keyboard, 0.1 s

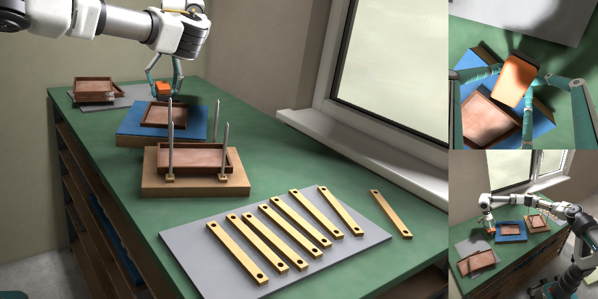R -164 431 1277, -4 100 -7, 96 6 28, 36, tips 0 -42 199, 4 14 194, -6 15 193. Base. Camera 1290, 4 44 90, 100 -8 0

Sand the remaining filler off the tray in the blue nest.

> f1 w1 q2 x15
